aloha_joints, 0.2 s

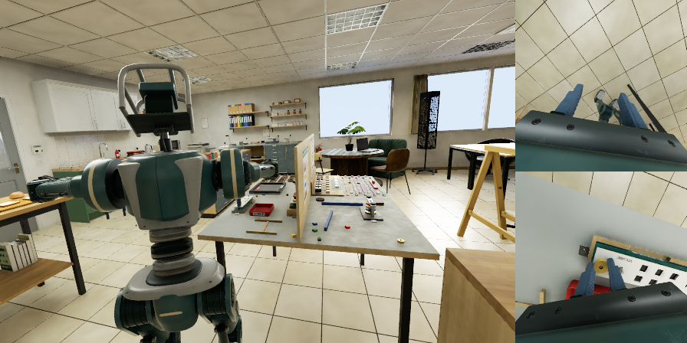R joints 80 34 -86 70 -98 85 120, 568 -225 54, 1 0 -100, 99 11 1, 23. L joints 78 70 -81 91 -94 87 -137, 463 423 92, 1 0 -100, 37 -93 0, 64. Torso joints 413. Base. Camera -756 -222 492, 98 -10 -19, -11 -99 -7
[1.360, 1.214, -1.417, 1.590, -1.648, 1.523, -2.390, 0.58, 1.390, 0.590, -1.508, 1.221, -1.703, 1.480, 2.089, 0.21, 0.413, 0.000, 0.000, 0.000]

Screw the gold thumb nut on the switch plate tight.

[1.360, 1.214, -1.417, 1.590, -1.648, 1.523, -2.390, 0.58, 1.383, 0.588, -1.496, 1.220, -1.711, 1.487, 2.359, 0.12, 0.413, 0.000, 0.000, 0.000]
